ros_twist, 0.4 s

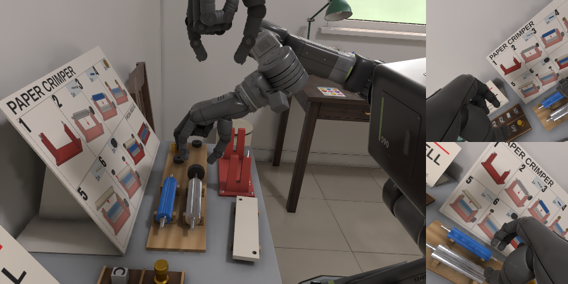R 538 70 119, 21 0 -98, 98 3 21, 36, tips 15 22 124, 24 72 125, 6 73 125, -10 40 65, -21 39 59. L 514 215 347, 0 0 -100, -100 0 0, 20, tips 15 -22 124, 15 -70 125, 6 -44 74, -10 -40 66, -21 -39 59. Base. Camera 522 617 423, -2 -89 -45, -100 -1 7

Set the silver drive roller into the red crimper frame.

right_twist: {linear: {x: 0.004, y: 0.040, z: -0.076}, angular: {x: 0.00, y: -0.01, z: 0.00}}
right_gripper: {position: 0.038}
right_thumb: {thumb_x: 0.000, thumb_y: 0.000, thumb_z: 0.000}
right_index: {index_x: 0.000, index_y: 0.000, index_z: 0.000}
right_middle: {middle_x: 0.000, middle_y: 0.000, middle_z: 0.000}
right_ring: {ring_x: 0.000, ring_y: 0.000, ring_z: 0.003}
right_little: {little_x: 0.000, little_y: 0.000, little_z: 0.000}
left_twist: {linear: {x: 0.000, y: -0.001, z: 0.000}, angular: {x: 0.00, y: 0.00, z: 0.00}}
left_gripper: {position: 0.018}
left_thumb: {thumb_x: 0.000, thumb_y: -0.002, thumb_z: 0.002}
left_index: {index_x: 0.000, index_y: -0.001, index_z: 0.001}
left_middle: {middle_x: 0.000, middle_y: 0.001, middle_z: 0.001}
left_ring: {ring_x: 0.000, ring_y: -0.001, ring_z: -0.002}
left_little: {little_x: 0.001, little_y: 0.000, little_z: -0.003}
cmd_vel: {linear: {x: 0.000, y: 0.000}, angular: {z: 0.000}}
